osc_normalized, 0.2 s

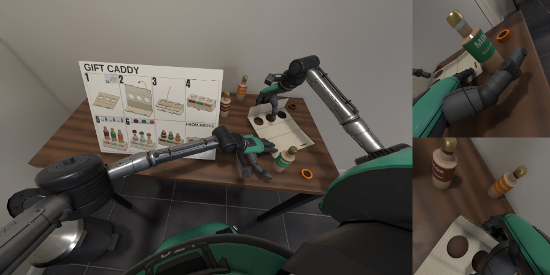R 489 -417 54, -29 -2 -96, 95 6 -30, 84, tips 15 -3 124, 21 96 125, 4 96 125, -13 97 122, -28 97 106. L 333 -289 -22, 3 -17 -98, -6 98 -17, 85, tips 116 -44 45, 30 -141 100, 4 -148 107, -11 -137 105, -17 -39 55. Base. Camera 119 -22 487, 57 -20 -80, -29 -96 3

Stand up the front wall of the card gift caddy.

[-0.005, -0.004, -0.016, -0.002, 0.053, 0.000, -0.74, 0.000, 0.000, 0.000, 0.000, 0.000, 0.000, 0.000, 0.000, 0.000, 0.000, 0.000, 0.000, 0.000, 0.000, 0.000, 0.000, 0.000, 0.000, 0.000, 0.000, 0.000, -0.47, 0.000, 0.000, 0.000, 0.000, 0.000, 0.000, -0.005, 0.006, 0.006, 0.008, 0.003, 0.002, 0.000, 0.000, 0.000, 0.000, 0.000, 0.000]
